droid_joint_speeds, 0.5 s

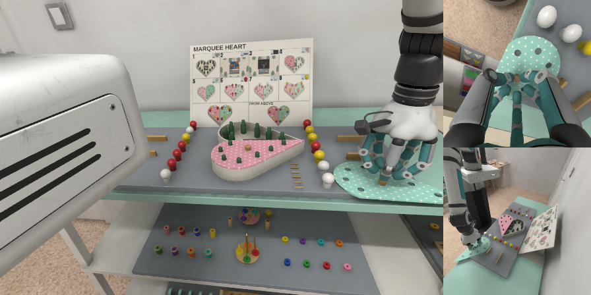R joints 35 59 84 0 37 -25, 552 -339 862, 0 0 -100, 99 -17 0, 26, tips 0 -21 147, 20 -7 146, 12 16 146, -12 17 146, -20 -6 146. Torso joints 799. Base. Camera 58 -228 1179, 75 42 -52, 45 -89 -8

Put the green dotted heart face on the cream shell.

[0.00, 0.10, -0.05, 0.00, -0.05, 0.00, 0.83, 0.000, 0.000, 0.000, 0.000, 0.000, 0.000, 0.000, 0.000, 0.000, 0.000, 0.000, 0.000, 0.000, 0.000, 0.000, 0.000, 0.000, 0.000, 0.000]
